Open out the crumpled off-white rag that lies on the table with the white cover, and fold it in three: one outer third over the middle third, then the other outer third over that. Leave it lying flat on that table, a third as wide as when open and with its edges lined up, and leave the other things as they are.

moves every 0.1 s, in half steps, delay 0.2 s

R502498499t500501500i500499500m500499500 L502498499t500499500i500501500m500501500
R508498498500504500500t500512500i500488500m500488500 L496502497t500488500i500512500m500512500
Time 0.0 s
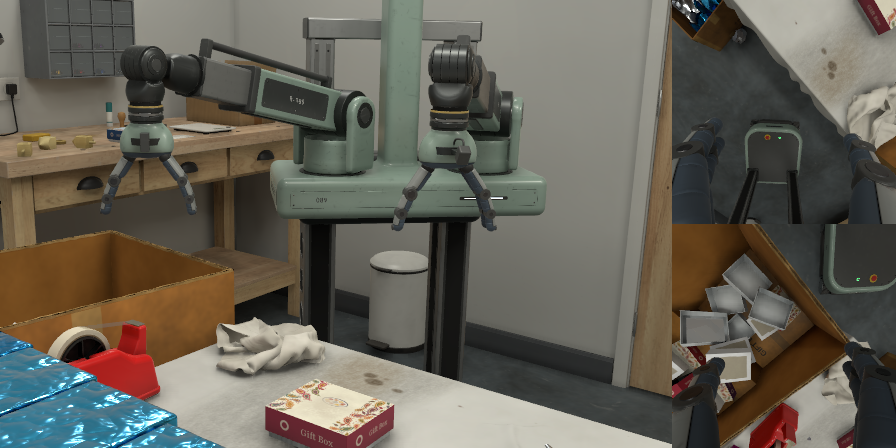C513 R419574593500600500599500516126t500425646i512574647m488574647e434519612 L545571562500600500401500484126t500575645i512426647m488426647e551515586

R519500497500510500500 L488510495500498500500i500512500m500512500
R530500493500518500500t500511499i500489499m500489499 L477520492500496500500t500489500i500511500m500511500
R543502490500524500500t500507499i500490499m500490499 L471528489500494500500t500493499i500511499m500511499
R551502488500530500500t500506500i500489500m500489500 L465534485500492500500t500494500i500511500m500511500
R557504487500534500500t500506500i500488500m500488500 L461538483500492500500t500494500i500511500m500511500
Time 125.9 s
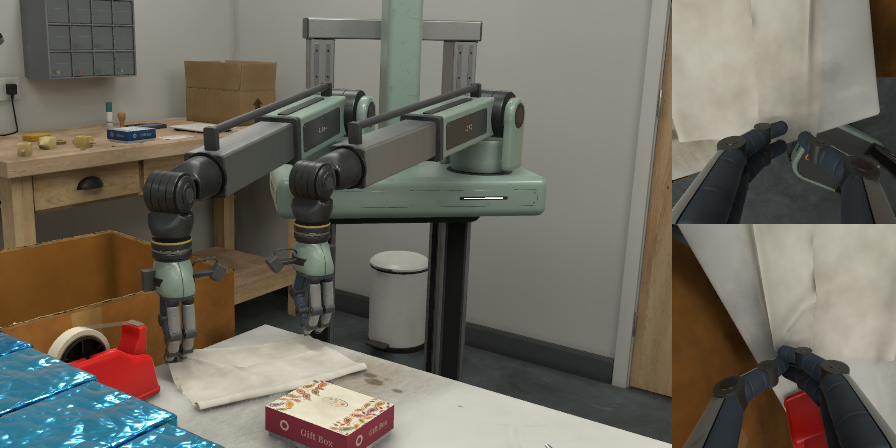C513 R442618536500600500552499415000t500497644i512502646m488503647e450554559 L492618568500600500447500585010t500523646i512496647m488496647e506554589

Lt500495500
Lt500495500i500495500m500494500
L499500503t500504500i500484500m500483500
L496506505500498500500
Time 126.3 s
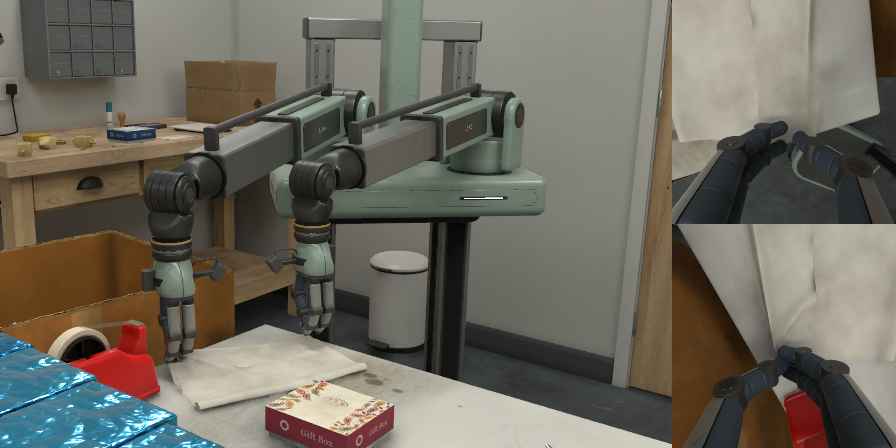C513 R442618536500600500552499415000t500497644i512502646m488503647e450554559 L492618568500600500447500585004t500517646i512496647m488496647e506554589

L493510508500496500500
L491512509
L490510510500496500500
L490510510501494502500
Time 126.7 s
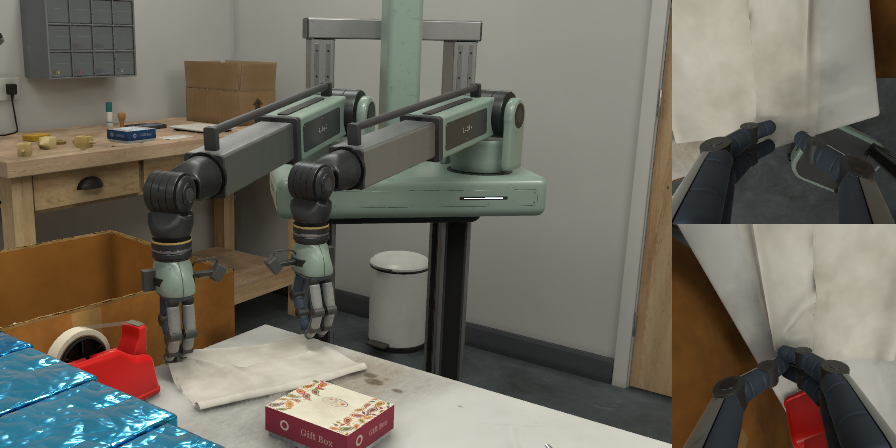C513 R442618536500600500552499415000t500497644i512502646m488503647e450554559 L492619568500600500446500584022t500521646i512482647m488481647e505555589

L490510510
L490512510499494503500
L491510509
hold
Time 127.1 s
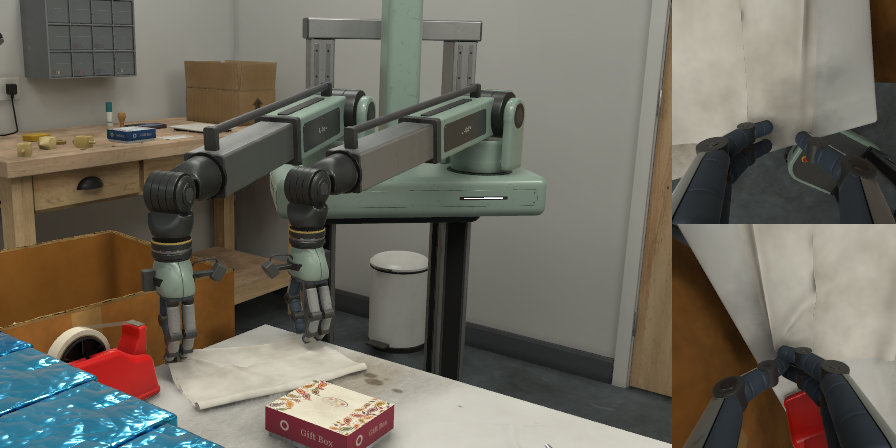C513 R442618536500600500552499415000t500497644i512502646m488503647e450554559 L490621570500600501444500583025t500521646i512480647m488479647e504557590

hold
hold
hold
hold
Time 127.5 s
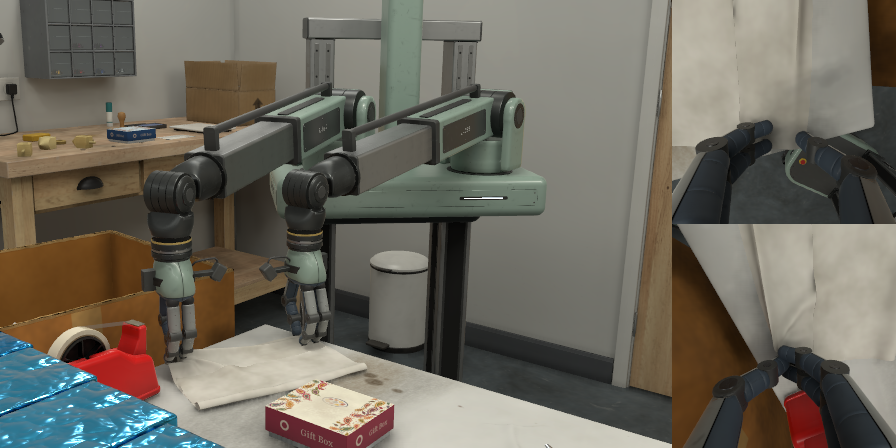C513 R442618536500600500552499415000t500497644i512502646m488503647e450554559 L489623571499600500443500582025t500521646i512480647m488479647e503558591

hold
L502502499i500500499
hold
L502504499
L501504502
L501504502
Li500500501
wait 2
Lt500495500i500504500m500505500
hold
L501506502502500499500t500495500i500504500m500505500
Lt500495500i500504500m500505500
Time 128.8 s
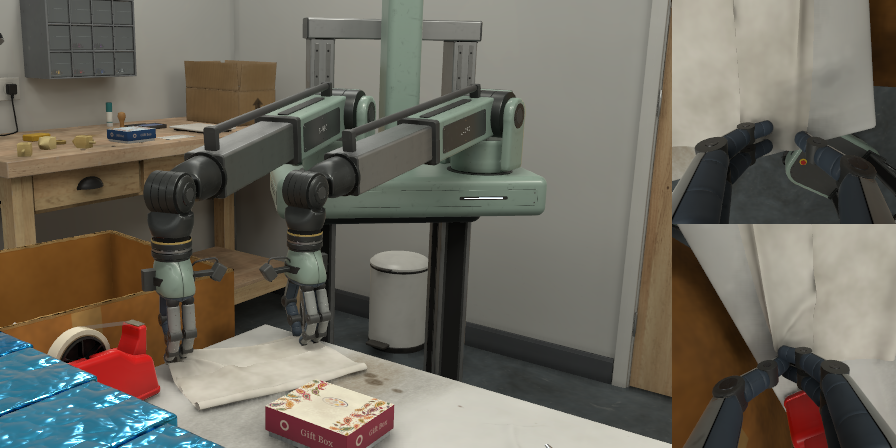C513 R442618536500600500552499415000t500497644i512502646m488503647e450554559 L489623571499600500443500582021t500519646i512481646m488481647e503558591

Lt500495500i500504500m500505500
Lt500495500m500505500
Lt500495500i500504500m500505500
Lt500495500m500505500
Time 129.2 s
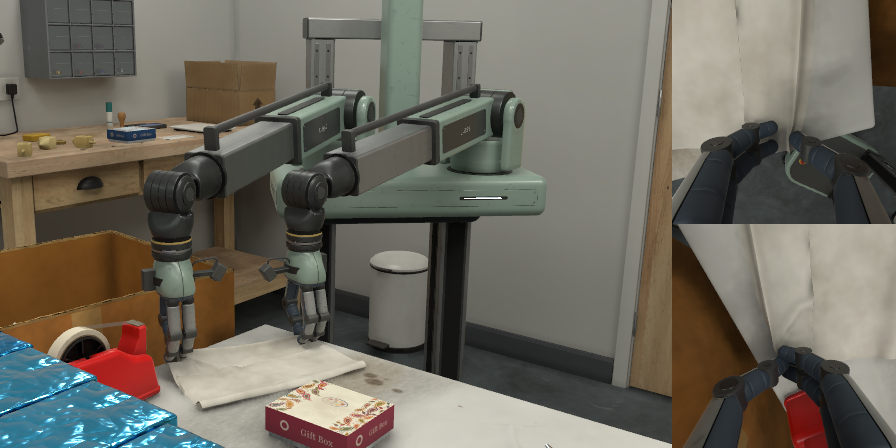C513 R442618536500600500552499415000t500497644i512502646m488503647e450554559 L489623571500600500443500582010t500514645i512486646m488487646e503558591

Lt500495500i500504500m500505500
Lt500496500i500504500m500505500
Lt500496500m500505500
Lt500496500i500504500m500505500
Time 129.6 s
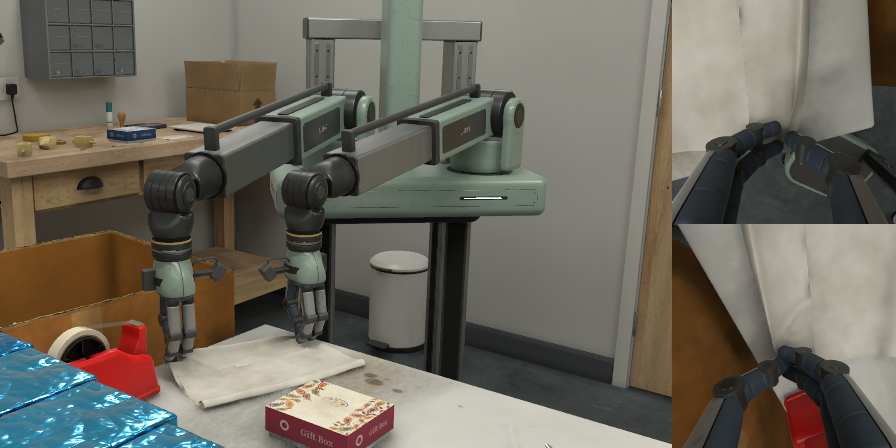C513 R442618536500600500552499415000t500497644i512502646m488503647e450554559 L489623571500600500443499582000t500509645i512490646m488493646e503558591

L504504498t500495500i500504500m500505500
Lt500495500m500505500
Lt500494499i500504500m500502499
Lt500499499i500505500
Li500505500
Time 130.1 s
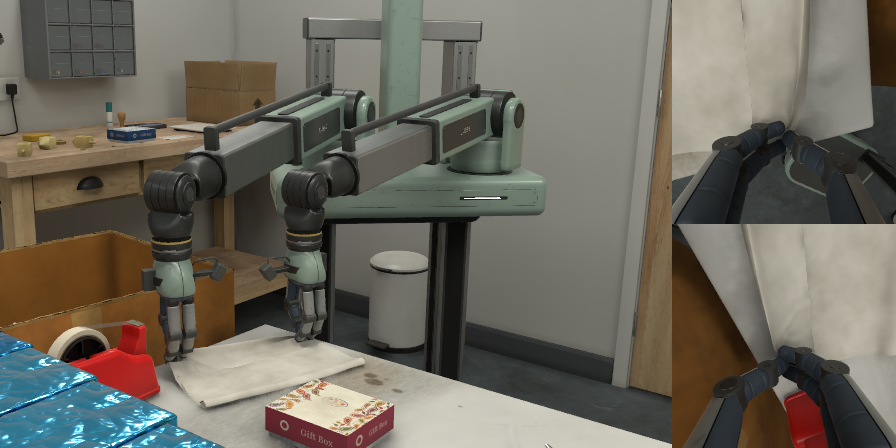C513 R442618536500600500552499415000t500497644i512502646m488503647e450554559 L489623571500600500443499582000t500507647i512493647m488496648e503558591

Lt500497499i500501499m500503499
Lt500493497i500503498m500505498
Lt500491497i500504498m500506498
hold
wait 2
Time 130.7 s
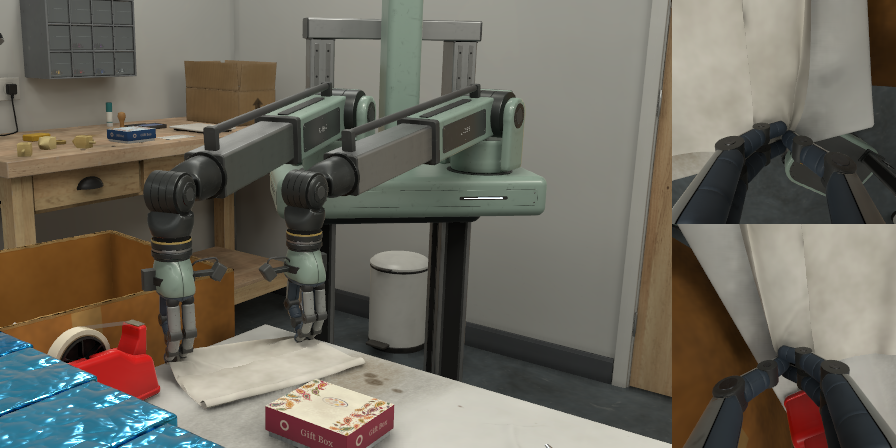C513 R442618536500600500552499415000t500497644i512502646m488503647e450554559 L489623571500600500443499582000t500506646i512495647m488496647e503558591

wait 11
L502498499t500491496i500506497m500507497
Lt500489495i500508497m500509496
L502492499t500488495
L502486499
L504480498t500489495i500508496
L505478497m500508496
L505478497t500492496i500507497
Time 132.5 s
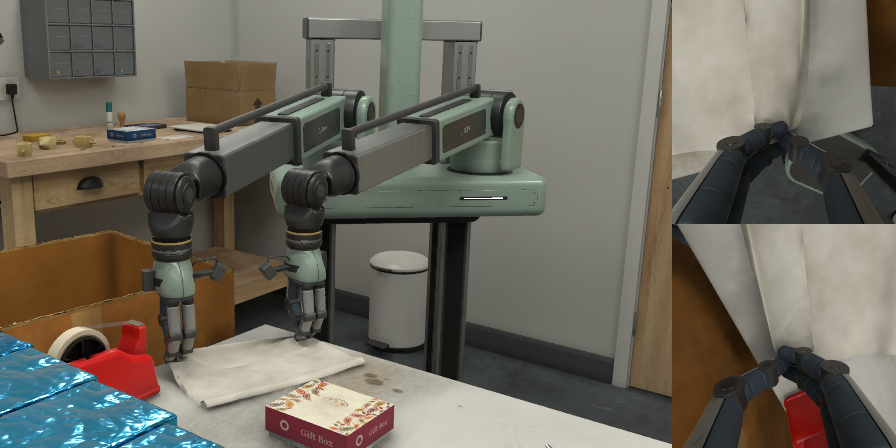C513 R442618536500600500552499415000t500497644i512502646m488503647e450554559 L489622571500600500443500582000t500501645i512497646m488498646e503558591

L504480495
hold
hold
hold
